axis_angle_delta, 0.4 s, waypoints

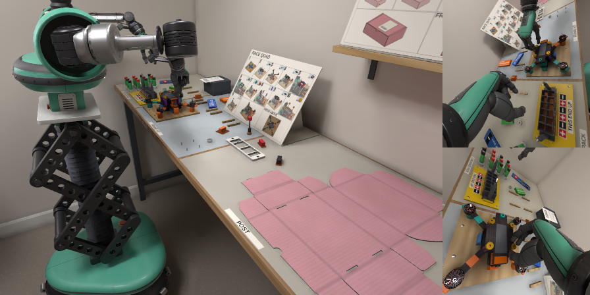R 421 75 92, 0 0 -100, 43 90 0, 20, tips 15 29 124, 24 64 125, 6 64 125, -10 40 66, -22 39 59. L 384 353 185, 1 0 -100, -64 77 -1, 21, tips 15 -22 125, 15 -72 125, 6 -44 75, -10 -40 66, -21 -39 60. Base. Camera 2 -1163 494, 40 79 -47, 89 -46 -1

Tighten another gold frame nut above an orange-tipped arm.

right position: 0.1 0.1 0.1; rotation: 0.00 0.00 1.00 35.1; gripper: 2.0; thumb: 0.0 0.0 0.0; index: 0.0 0.0 0.0; middle: 0.0 0.0 0.0; ring: 0.0 0.0 0.0; little: 0.0 0.0 0.0
left position: 0.0 0.0 0.0; gripper: 2.1; thumb: 0.0 0.0 0.0; index: 0.0 0.0 0.0; middle: -0.1 0.0 0.1; ring: 0.0 0.0 0.1; little: 0.0 0.0 0.0
base: 0.0 0.0 0.0
